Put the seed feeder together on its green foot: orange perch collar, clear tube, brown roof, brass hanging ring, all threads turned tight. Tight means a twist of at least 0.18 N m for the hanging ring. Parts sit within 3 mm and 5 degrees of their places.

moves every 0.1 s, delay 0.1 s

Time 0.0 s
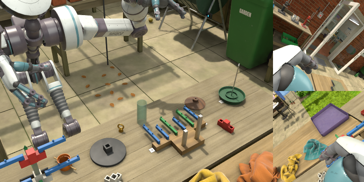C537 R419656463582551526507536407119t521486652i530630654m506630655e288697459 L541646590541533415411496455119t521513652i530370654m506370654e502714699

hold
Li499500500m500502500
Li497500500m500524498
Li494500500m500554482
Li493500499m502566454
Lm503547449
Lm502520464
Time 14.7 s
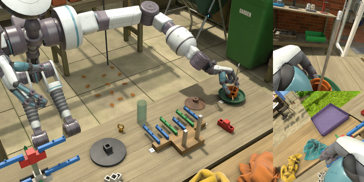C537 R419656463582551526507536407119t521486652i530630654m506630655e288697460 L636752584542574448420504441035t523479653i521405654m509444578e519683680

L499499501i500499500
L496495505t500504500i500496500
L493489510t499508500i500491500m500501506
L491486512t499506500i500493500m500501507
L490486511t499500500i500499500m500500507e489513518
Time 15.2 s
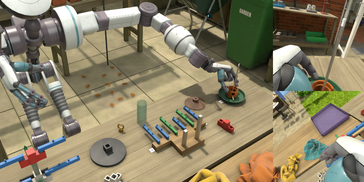C537 R419656463582551526507536407119t521486652i530630654m506630655e288697459 L633748588542574448420504441044t522486653i521397654m509445583e515688686

L487490505500502500500t499499500i500501500m499500507e489510517
L482494499500506500500m499500507
L472496493500510501500m500501506
L464496489500513501500
L457496486500516500500
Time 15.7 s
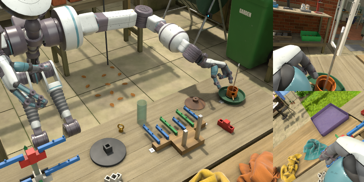C537 R419656463582551526507536407119t521486652i530630654m506630655e288697459 L620745587534575444413504451043t521485653i521398654m509446593e508696696

L453497483500518500500e481516521
L452498481500519501500e482510520
L452499480500519501500e484508517
L452499480500519501500e486508514
L452499480500519501500e488505512
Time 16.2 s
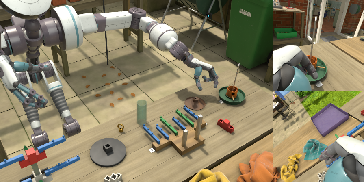C537 R419656463582551526507536407119t521486652i530630654m506630655e288697459 L594743577514576437402504483043t521485653i521398654m509446593e499703706

L452500480500519502500e490501511
L453499480499520502500e493497508
L453500479500520501500e496495505
L453500478500519501500e498494504
L452500478500519501500e500493502
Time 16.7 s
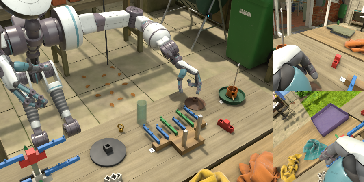C537 R419656463582551526507536407119t521486652i530630654m506630655e288697459 L567743566491577436402503518043t521485653i521398654m509446593e495702710

L452500479500519501500e502493499
L452500478500519502500e505492496
L453501478500519502500e508490493
L453500477500519501500e510490491
L453500478500519501500e511489490
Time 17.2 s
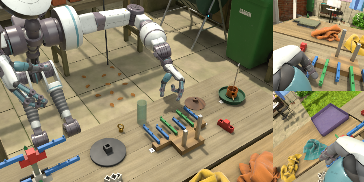C537 R419656463582551526507536407119t521486652i530630654m506630655e288697459 L540743554470577444413502550043t521485653i521398654m509446593e498697708

L457500479500518501500e512492488
L463501482500515502500e512494487
L472501486500511502500e510495489
L481501491500508501500e507496492
L490500495e504496496
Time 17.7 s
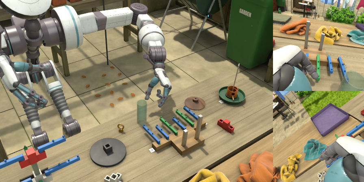C537 R419656463582551526507536407119t521486652i530630654m506630655e288697460 L522743546456577453428501569043t521485653i521398654m509446593e503694703

hold
hold
hold
L495504495
L490508490
L486511486
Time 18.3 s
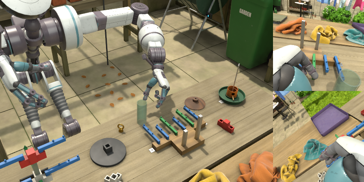C537 R419656463582551526507536407119t521486652i530630654m506630655e288697460 L520744545456577453429501570043t521485653i521398654m509446593e505693701

L483513483501501500500t500498500i500502500
L482513482t500495500i500505500
L482513483500500501500i500505500
L485511486t500496500i500505500
L490507490t500496500i500505500
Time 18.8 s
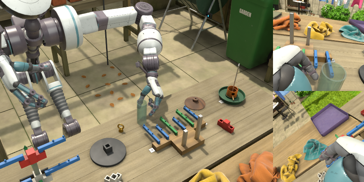C537 R419656463582551526507536407119t521486652i530630654m506630655e288697460 L510751536455577454429500571036t521481653i521403655m509446593e512689692

L495503495i500505500
Lt500497500i500505500
Lt500497500i500505500
Lt500501500i500499500
Lt501495499i501505499m500500499
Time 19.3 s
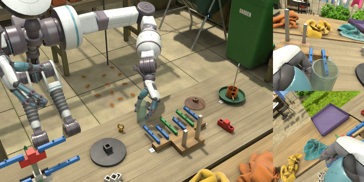C537 R419656463582551526507536407119t521486652i530630654m506630655e288697460 L509753534455576454429500571030t521477653i522409655m509446593e513688690

Lt501488498i501512498m500501496
Lt501483497i502518496
Li502516497m500500496
L500499500t502483498i503517497m500500496
L500491500500498500500t502483497i502517497m500500496
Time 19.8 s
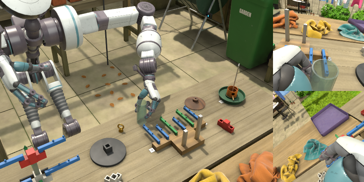C537 R419656463582551526507536407119t521486652i530630654m506630655e288697460 L509753534455576454429500571027t521476653i522411654m509446588e513688690

L501480501500496500500m500500496
L504467502500493500500m500500496
L509458505500490500500
L518454508500488499500m500500496e491506513
L526455511500488499500e492503510
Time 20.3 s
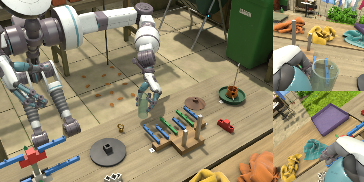C537 R419656463582551526507536407119t521486652i530630654m506630655e288697460 L512737535461576449421500561027t521475653i522410655m509446582e509691696

L533460514500487500500e492505509
L539464516500487500500m500498499
L542469517500487500500
L545473517500488500500
L546477518501488500500
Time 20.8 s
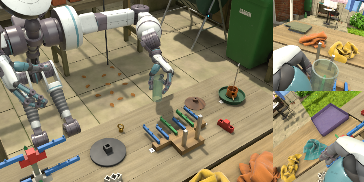C537 R419656463582551526507536407119t521486652i530630654m506630655e288697459 L532717543474576441408500540028t521475653i522410655m509444579e505695700

L547479519501488500500
L548482519500488499500e499499501
L549483519500489499500e500497501
L549485520500489499500
L550486520500489499500
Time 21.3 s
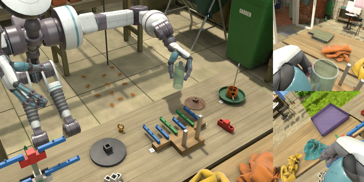C537 R419656463582551526507536407119t521486652i530630654m506630655e288697460 L559706554487576437402500520028t521475653i522410655m509444579e505695701

L550485519500489499500
L549486519501489500500
L549486519501489500500
L549485519500489499500e507490492
L549485519500488499500e507489492
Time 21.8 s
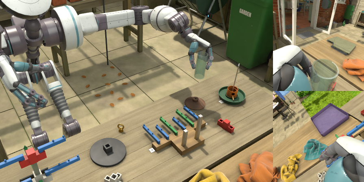C537 R419656463582551526507536407119t521486652i530630654m506630655e288697460 L586698564499576435400499500028t521475653i522410655m509444579e508692697

L549486519501488499500e509489489
L550486518501489499500e510488487
L550487519501489499500e510486487
L550488519500488499500e510487485
L549493519500488499500e510488485
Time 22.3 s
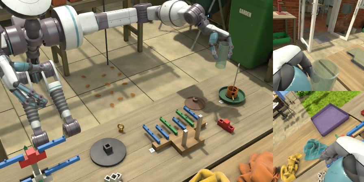C537 R419656463582551526507536407119t521486652i530630654m506630655e288697459 L614690575512577437402499480028t521475653i522410655m509444579e513686690

L546500517500489499500
L540509515501491499500
L530520511501493499500
L520529507500495499500t503483497
L511541504500497499500
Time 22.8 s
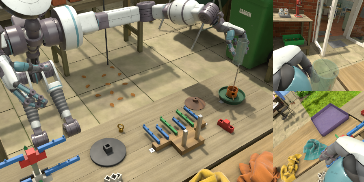C537 R419656463582551526507536407119t521486652i530630654m506630655e288697460 L635695583522577440406499465028t521475653i522410655m509444579e516682685

L504550502
L500555501
L499555501
L499551500
L500545500
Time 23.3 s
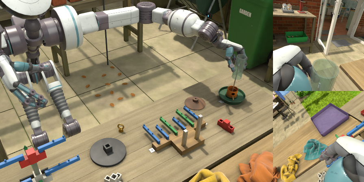C537 R419656463582551526507536407119t521486652i530630654m506630655e288697460 L637722584524577440407500463028t522475653i522410655m509444579e515685687

L500534500
L499522501
L499510500
hold
L500499500
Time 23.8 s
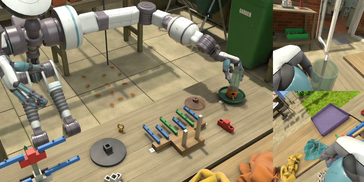C537 R419656463582551526507536407119t521486652i530630654m506630655e288697460 L637736584524576440407500463028t522475653i522410655m509444579e515686687

hold
hold
L500500501
L499501503500500499500
hold
hold
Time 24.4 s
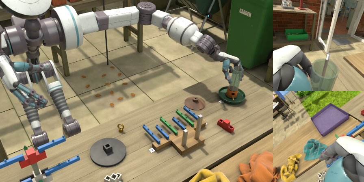C537 R419656463582551526507536407119t521486652i530630654m506630655e288697460 L636736585524576440407501463028t522475653i522410655m509444579e515686688

L500502500
L500504500
L500506500
L500506500
L500505500
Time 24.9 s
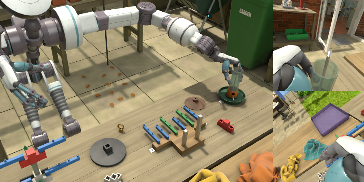C537 R419656463582551526507536407119t521486652i530630654m506630655e288697460 L636738585524576440407501463028t522475653i522410655m509444579e515686687

L500504500
L500503500
L500503500
hold
hold
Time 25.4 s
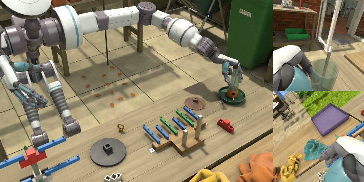C537 R419656463582551526507536407119t521486652i530630654m506630655e288697460 L636740585524576440407501463028t522475653i522410654m509444579e515686687

Lt501487498i502513497
Lt500496499i500504499
L500500500t500501500i500499500
hold
Lt500501500
L500499501i500499500
L497497507t500503500i499497500e497501507
L494494514t500507500i499492500m500501504e491505514
L492493517m500500507e490507516
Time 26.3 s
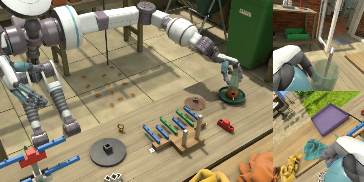C537 R419656463582551526507536407119t521486652i530630654m506630655e288697459 L635739588524576440407501463035t522480653i521405655m509444580e513687690

L491493514t500497500i501503500m500501513
L483498508499501500500t500493500i501505500
L473501501i501505500
L462505497499502500500t500499500i500501500
L453508493498503499500t500494499i500507499m500500498
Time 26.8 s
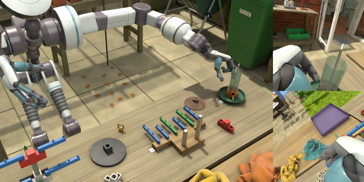C537 R419656463582551526507536407119t521486652i530630654m506630655e288697459 L623738591524576439407501464030t522477653i522407655m509446593e506693700

L449511491497504499500t500499500i500502500m499500500e480513522
L447512489497504500500t500497500i500504500e481509520
L447513487498504500500t500501501i500498501m500500501
L448513486498504500500i500499500
L452512487498504500500
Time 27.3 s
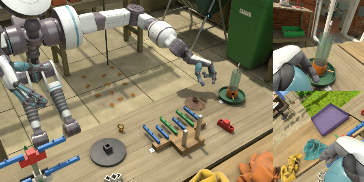C537 R419656463582551526507536407119t521486652i530630654m506630655e288697460 L595744585522573435405502470027t521475653i522409655m509446592e495700710

L459510489498503501500e488506511
L469509492498503501500
L479506494
L490503496
hold
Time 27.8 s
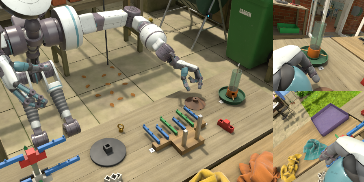C537 R419656463582551526507536407119t521486652i530630654m506630655e288697459 L580747581520571432404501473027t521475653i522409655m509446592e491703714

L500501500
hold
L500501500
L501506495
L503513489t500498500i500501500
L505518483t500494500i500504500
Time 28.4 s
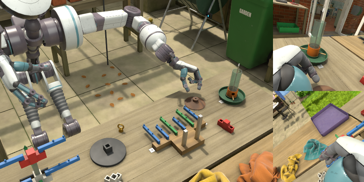C537 R419656463582551526507536407119t521486652i530630654m506630655e288697459 L580749580519571432404501473027t521475653i522409655m509446592e493703712

L505521481e518492484
L505519484t500495500i500504500
L503514489500501499500t500496500i501504500
L501507494t500496500i501504500
L500502499500500500500t500496500i501504500
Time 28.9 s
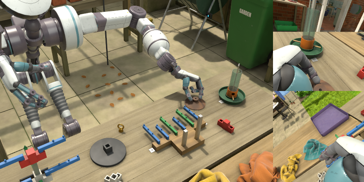C537 R419656463582551526507536407119t521486652i530630654m506630655e288697460 L582759572519571432403501474017t522468653i523415655m509446592e500700705

Lt500496500i500504500
Lt500500499i499500500
Lt501492498i501508498m500500499
Lt501483495i502516495m500501496
Lt502477493i504522493
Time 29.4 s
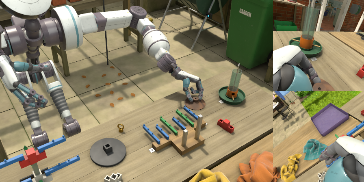C537 R419656463582551526507536407119t521486652i530630654m506630655e288697460 L582759571519571432403501474013t522465653i523418654m509446592e500700705

Lm500500496
L500498500m500500496
L500491500500499500500m500500496
L500480500500498500500m500500496
L501466500500498500500
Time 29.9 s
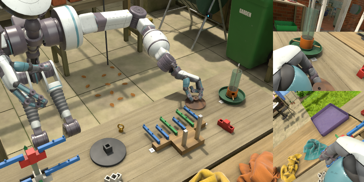C537 R419656463582551526507536407119t521486652i530630654m506630655e288697460 L582756572519571432404501473011t521463652i524418654m509446585e500701706

L502456500500497500500m500500496e499497502
L504449500500496500500e502495499
L506446501500495500500e504496496
L510445502500495500500t504479494m500499498e505495496
L514446503500495500500
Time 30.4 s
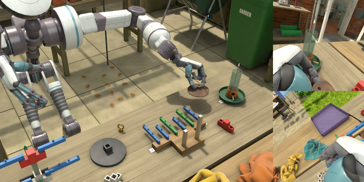C537 R419656463582551526507536407119t521486652i530630654m506630655e288697459 L585730572524571433406501466011t521463652i524418654m509446581e501699705

L519449504500494500500
L525451505500493500500
L533458507501493500500
L539465509501493500500
L546474511500492499500
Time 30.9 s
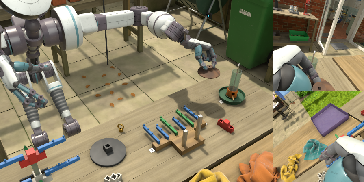C537 R419656463582551526507536407119t521486652i530630654m506630655e288697459 L598705575531571437410500456011t521463653i524418654m509445579e507694698

L550483512500492499500e514482483
L552489513500492499500e513481483
L551493513500492499500
L546497512500493499500
L538502510500494499500
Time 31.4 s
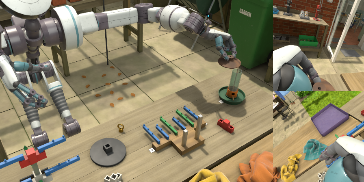C537 R419656463582551526507536407119t521486652i530630654m506630655e288697460 L626697582539571442417500444011t521463653i524418654m509445579e514685688

L526506507500496499500
L514509504500497499500
L505507502
L501503501
hold
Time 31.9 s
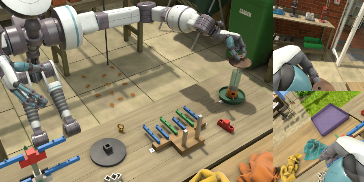C537 R419656463582551526507536407119t521486652i530630654m506630655e288697460 L636700585543571444420500440011t521463653i524418654m509445579e516683685

Lt504479494m500499499
L500501500
L500502500500500501500
L499502500500500502500
L499501500500500502500
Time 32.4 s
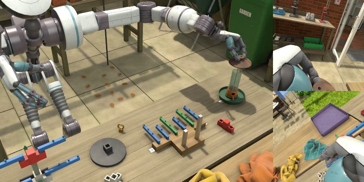C537 R419656463582551526507536407119t521486652i530630654m506630655e288697460 L636700585542571444420499440012t522463653i524418654m509444578e516683685

hold
L500502500
L500504500
L500506500
L500506500
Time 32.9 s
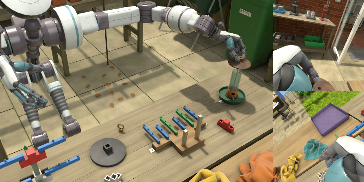C537 R419656463582551526507536407119t521486652i530630654m506630655e288697460 L635702585541572444420498440012t522463653i524418654m509444578e516683685

L500506500
L500505500
L500505500
L499506500
L499506500
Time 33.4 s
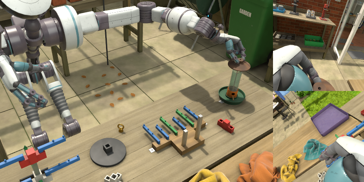C537 R419656463582551526507536407119t521486652i530630654m506630655e288697460 L635705585541572444420498440012t522463653i524418654m509444578e516683686

L500505500
L500505500t505479494
L500506500
L500506500
L500505500
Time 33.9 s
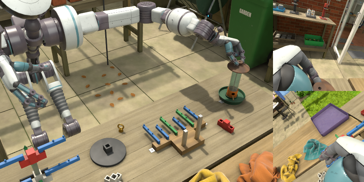C537 R419656463582551526507536407119t521486652i530630654m506630655e288697460 L635708585541572444420498440012t523463653i524418654m509444578e516684686

L500505500
L500505500
L500506500
L500506500
L500506500
